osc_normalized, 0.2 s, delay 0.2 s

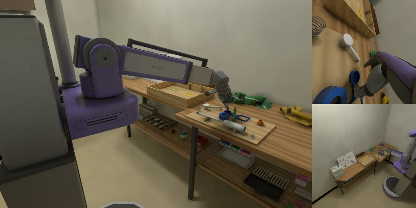R 745 41 838, 34 -26 -91, 61 79 0, 37, tips 15 9 122, 15 86 123, 7 36 87, -9 31 78, -18 32 71. Base. Camera -72 -628 1254, 43 82 -37, 88 -48 -2

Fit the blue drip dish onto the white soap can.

[0.019, -0.018, -0.070, 0.000, 0.000, 0.000, 0.21, 0.000, 0.000, 0.000, 0.000, 0.000, 0.000, 0.000, 0.000, 0.000, 0.000, 0.000, 0.000, 0.000, 0.000, 0.000, 0.000, 0.000, 0.000]
